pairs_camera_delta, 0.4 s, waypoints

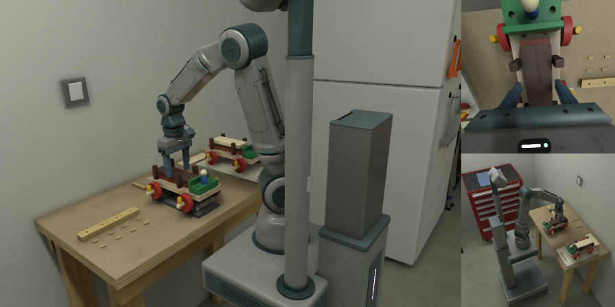R -177 54 1194, 5 94 35, -65 30 -70, 68. Base. Camera 575, -5 -94 -35

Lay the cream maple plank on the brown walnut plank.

position x=+0 y=-57 z=+52 rotation rx=+0.8 ry=+16.1 rz=+6.0
